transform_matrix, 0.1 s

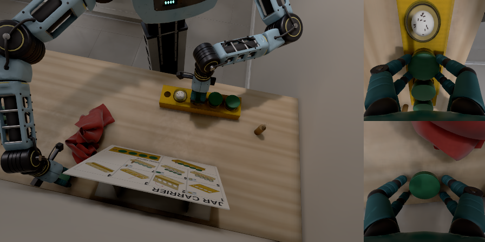R 454 -587 876, 5 -4 -100, 64 77 0, 61, tips 19 -39 131, 19 39 131, -19 39 131, -19 -39 131. L 335 -5 939, 0 0 -100, -87 50 0, 40, tips 19 27 130, 19 -29 131, -19 -29 131, -19 26 131. Base. Camera 691 -239 1648, -35 17 -92, 35 94 4
right matrix: -0.767 0.640 0.048 0.454 0.639 0.768 -0.043 -0.587 -0.065 -0.002 -0.998 0.876; gripper: 0.061; thumb: 0.019 -0.039 0.131; index: 0.019 0.039 0.131; middle: -0.019 0.039 0.131; ring: -0.019 -0.039 0.131
left matrix: -0.499 -0.867 0.001 0.335 -0.867 0.499 0.000 -0.005 0.000 -0.001 -1.000 0.939; gripper: 0.040; thumb: 0.019 0.027 0.130; index: 0.019 -0.029 0.131; middle: -0.019 -0.029 0.131; ring: -0.019 0.026 0.131
base: 0.000 0.000 0.000

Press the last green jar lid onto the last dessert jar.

right matrix: -0.767 0.640 0.053 0.454 0.639 0.768 -0.042 -0.587 -0.068 0.002 -0.998 0.874; gripper: 0.062; thumb: 0.019 -0.039 0.130; index: 0.019 0.040 0.131
left matrix: -0.498 -0.867 0.001 0.335 -0.867 0.498 0.000 -0.005 -0.001 -0.001 -1.000 0.938; gripper: 0.025; thumb: 0.018 -0.003 0.118; index: 0.022 0.017 0.104; middle: -0.016 0.018 0.104; ring: -0.016 -0.019 0.104
